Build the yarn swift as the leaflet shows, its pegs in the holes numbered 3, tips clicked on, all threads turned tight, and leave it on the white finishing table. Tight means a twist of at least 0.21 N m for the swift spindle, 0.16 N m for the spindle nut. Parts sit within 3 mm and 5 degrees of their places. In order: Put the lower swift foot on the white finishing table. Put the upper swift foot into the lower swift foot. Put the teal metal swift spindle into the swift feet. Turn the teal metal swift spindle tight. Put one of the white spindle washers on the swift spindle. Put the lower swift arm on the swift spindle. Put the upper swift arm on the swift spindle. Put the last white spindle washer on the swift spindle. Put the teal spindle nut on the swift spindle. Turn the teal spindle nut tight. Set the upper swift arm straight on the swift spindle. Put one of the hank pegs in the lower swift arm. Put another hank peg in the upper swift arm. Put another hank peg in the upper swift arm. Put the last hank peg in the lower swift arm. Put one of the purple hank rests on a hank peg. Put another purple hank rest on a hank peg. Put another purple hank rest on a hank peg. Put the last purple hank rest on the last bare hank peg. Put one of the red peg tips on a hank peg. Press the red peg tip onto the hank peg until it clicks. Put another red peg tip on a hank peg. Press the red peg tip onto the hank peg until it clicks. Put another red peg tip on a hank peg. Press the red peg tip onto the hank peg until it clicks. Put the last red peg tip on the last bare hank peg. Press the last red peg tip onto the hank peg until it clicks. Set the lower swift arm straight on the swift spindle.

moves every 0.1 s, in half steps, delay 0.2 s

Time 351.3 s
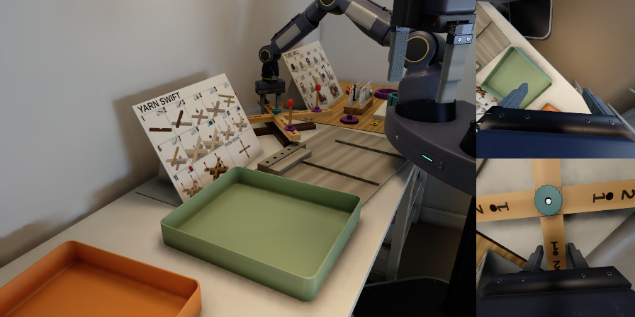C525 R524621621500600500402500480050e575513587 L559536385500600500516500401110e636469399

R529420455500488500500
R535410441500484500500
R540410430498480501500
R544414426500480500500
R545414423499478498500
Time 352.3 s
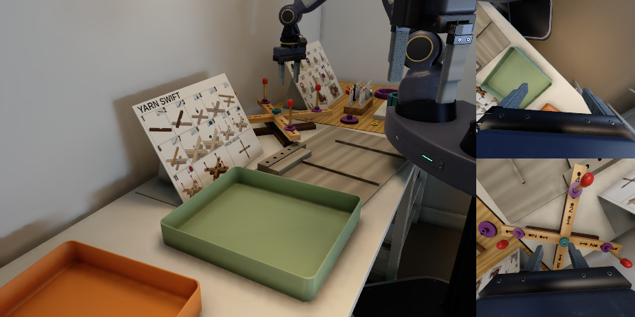C525 R540582592500600501411500453050e600478569 L559536385500600500516500401110e635469399

R550438414499476498500
R546452422499478498500
R539470433498480501500
R528492451498486501500
R521510469499492498500
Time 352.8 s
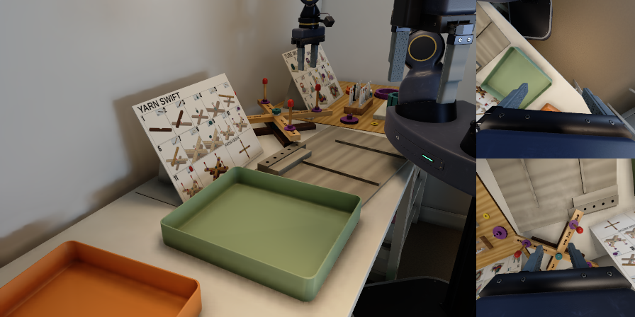C525 R553566571500600501423500436050e619469558 L559536385500600500516500401110e635469399

R511512484499496498500
hold
hold
hold
hold
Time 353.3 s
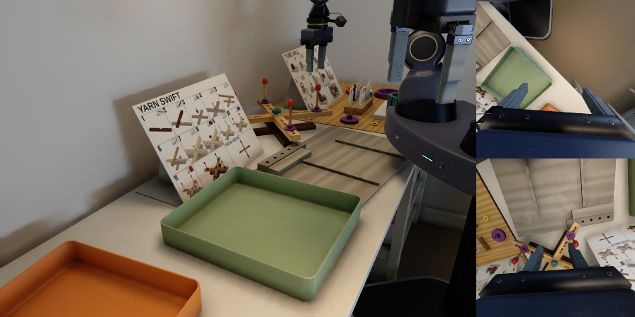C525 R557566563500600500428500430050e624468557 L559536385500600500516500401110e635469399

hold
R504500502
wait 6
B501501497
B506504487
B513508473
B520511459
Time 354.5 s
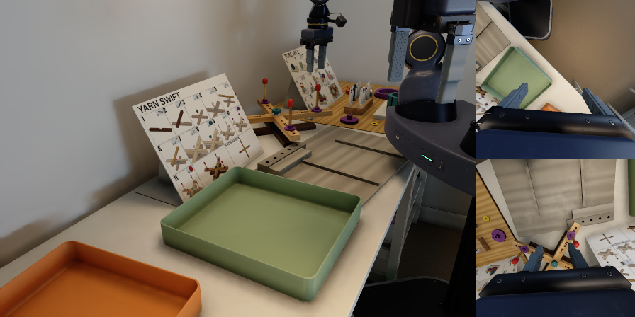C525 R557566563500600500428500430050e624468556 L558536385500600500516500401110e635469399

B526514447
B531517437
R500500500 B535519430
R500500500 B536520427
B538521422
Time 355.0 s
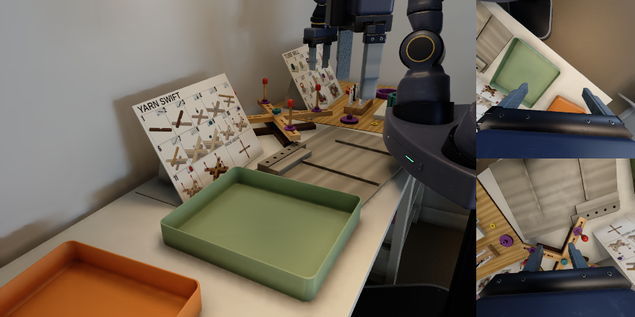C525 R562566570500600500417500445050e626468550 L530536394500600500498500400110e604469394

B537520424
B535518430
B532517437
B526514448
B520512458
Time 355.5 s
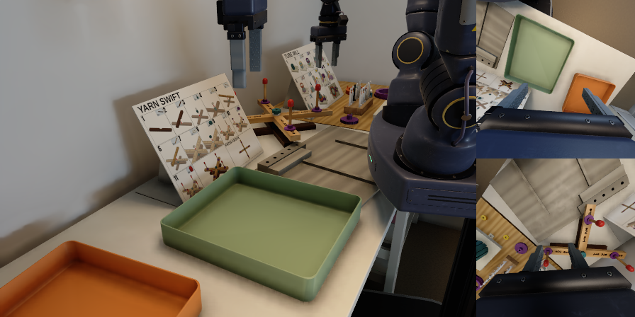C525 R570566578500600500405500469050e627468542 L493536417500600500471500404110e565469397

B513508473
B506504486
hold
hold
hold
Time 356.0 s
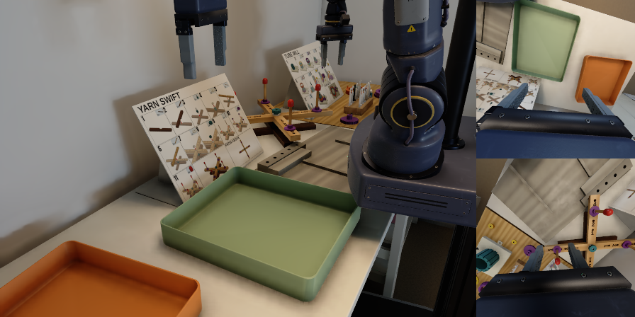C525 R574566581500600500402500480050e628468539 L480536429500600500461500408110e553469400

hold
hold
hold
hold
hold
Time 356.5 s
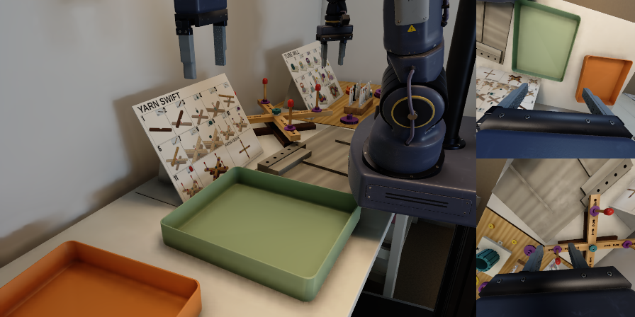C525 R574566581500600500402500480050e627468539 L480536429500600500461500408110e553469400

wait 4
L504498499
hold
L503496498
L503498498
hold
hold
hold
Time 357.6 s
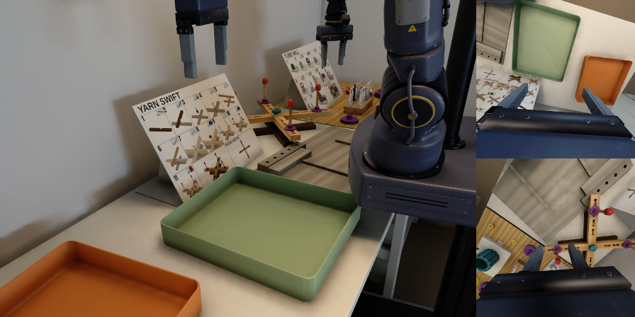C525 R574566581500600500402500479050e627468539 L481536429500600500461500408110e553469400

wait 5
L488494507
L471498515500502500500
L451526525500506500500
L436556531500506500500
L427580536500506500500
L427590536501506502500
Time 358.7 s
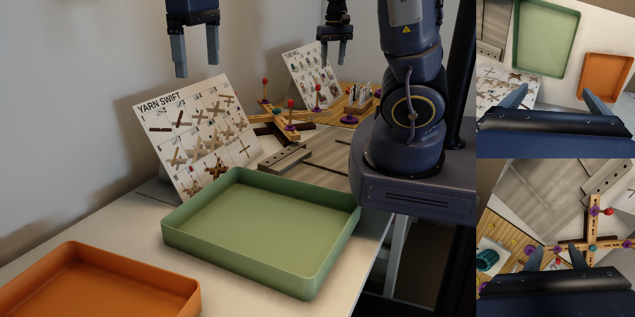C525 R575566581500600500402500480050e627468539 L475537432500600500459500409110e547470402

L428596534501506502500
L431594532500506503500
L431598532500506503500
L434598532501506502500
L436602531501506502500
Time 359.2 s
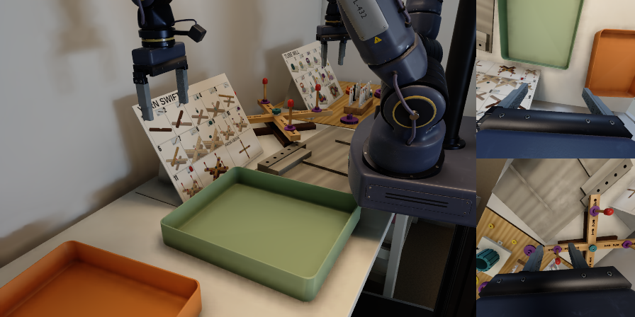C525 R574566581500600500402500479050e628468539 L455561441501600500454500411110e525481412

L437602530501506502500
L441604527500506503500
L443604528500504503500
L454594522500504503500
L465582517
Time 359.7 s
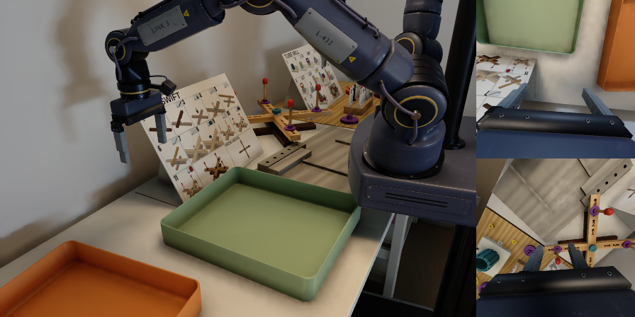C525 R574566581500600500402500479050e628468539 L439588450501600500449500414110e506500422

L477562510501502502500
L489542506
L497520502
L500506500
hold
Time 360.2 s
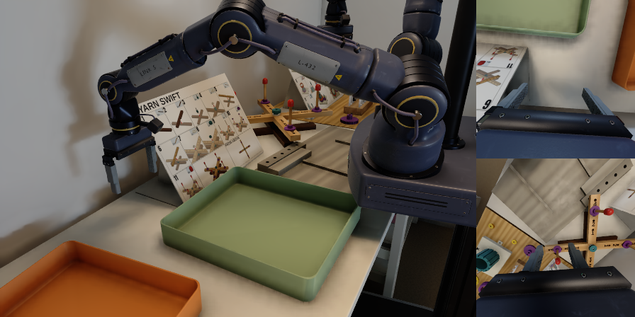C525 R574566581500600500402500479050e628468539 L430608454501600500447500415110e497517428

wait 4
L508498507
L512498516
L516498521
L517498522
L516498521
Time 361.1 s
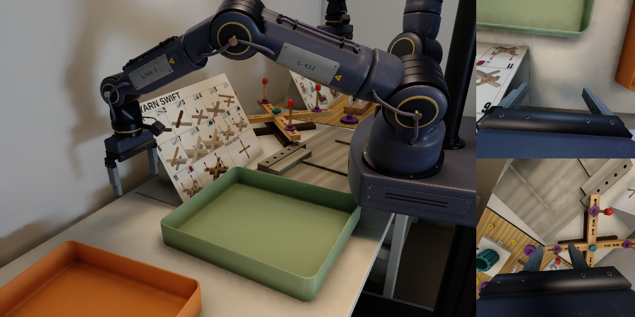C525 R574566581500600500402500480050e628468539 L431609456500600500447500415110e497516429

L516498521
L515498524
L515498524
L516498521
L516498521
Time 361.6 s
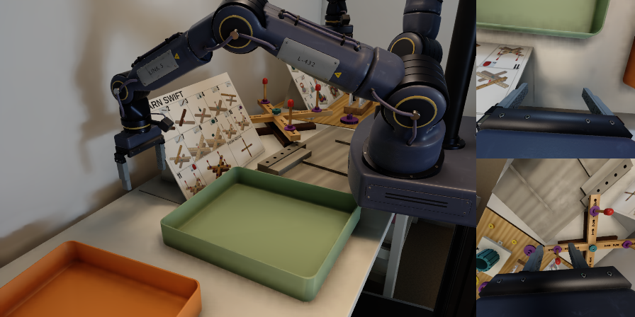C525 R574566581500600500402500479050e628468539 L435609462500600500447500415110e498514432

L517498522
L517498522
L514498522
L512498519
L510500510
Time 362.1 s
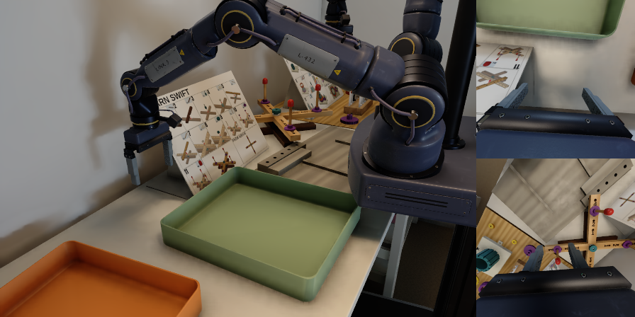C525 R574566581500600500402500479050e628468539 L438609468500600500447500415110e499512434

hold
hold
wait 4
L499492486
L500484470
L510472460
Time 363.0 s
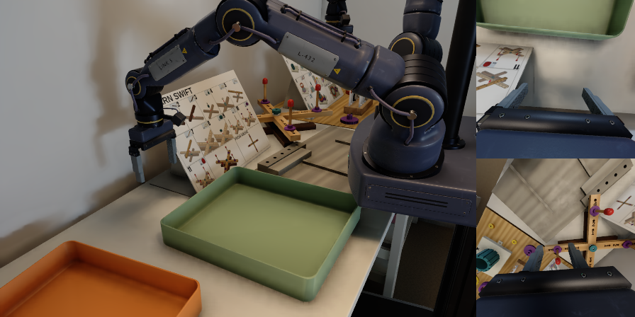C525 R574566581500600500402500480050e628468539 L440609470500600500447500415110e500512436

L523458457
L540442457
L553430455
L559424453
L561422451
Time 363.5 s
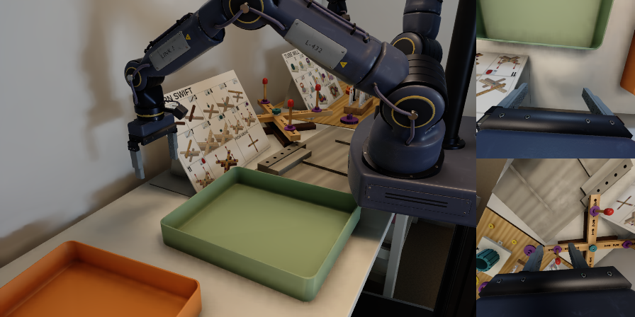C525 R574566581500600500402500480050e628468539 L444600461500600500447500415110e504502428

L563422450
L563422450
L558428454
L553434457
L542448466
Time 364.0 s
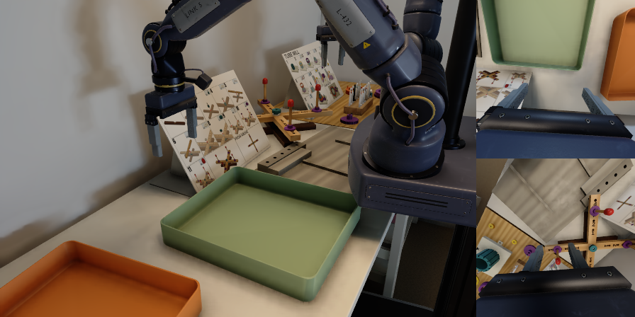C525 R575566581500600500402500480050e628468539 L460580448499600500447500415110e521483416

L529464478
L514482489
hold
hold
hold
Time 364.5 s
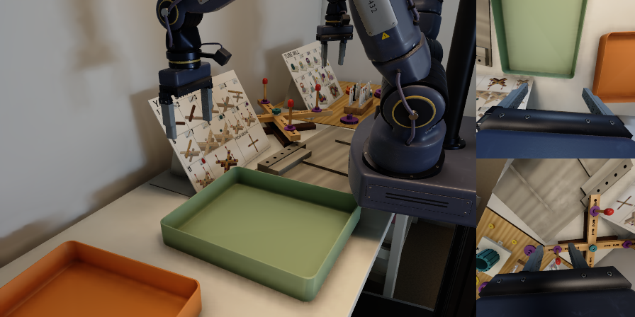C525 R575566581500600500402500480050e627468539 L469569441500600500447500415110e532476409

hold
hold
hold
hold
hold
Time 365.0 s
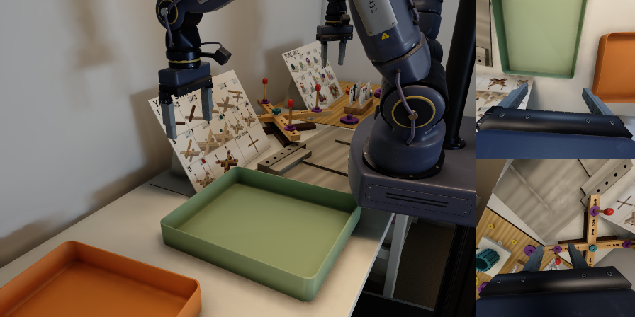C525 R574566581500600500402500479050e627468539 L469569441500600500447500415110e532476409

hold
hold
hold
hold
hold
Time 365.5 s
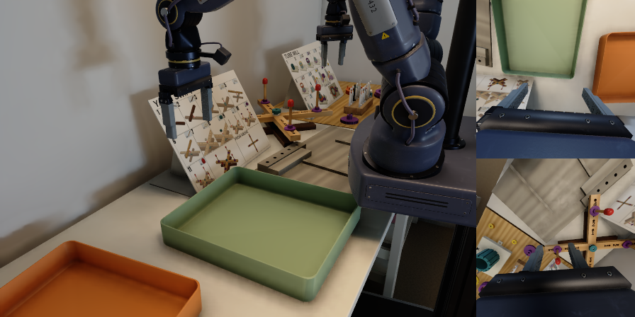C525 R574566581500600500402500479050e627468539 L469569441500600500447500415110e532476409

done
